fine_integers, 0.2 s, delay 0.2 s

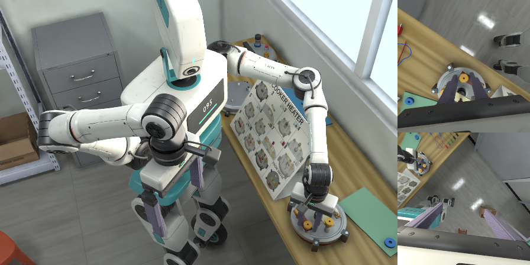R 326 -390 550, 0 0 -100, 0 -100 0, 128. L 511 2 77, 0 0 -100, -100 -5 0, 38. Base. Camera 674 -769 1299, -41 56 -72, 84 54 -6
32606,-38967,54979,31409,15,-7,12800,51134,153,7733,-22794,21588,36,3843,0,0,0

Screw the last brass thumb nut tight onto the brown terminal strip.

32606,-38963,54981,31409,15,-7,12800,51117,167,7718,-22208,22192,39,1943,0,-3,0
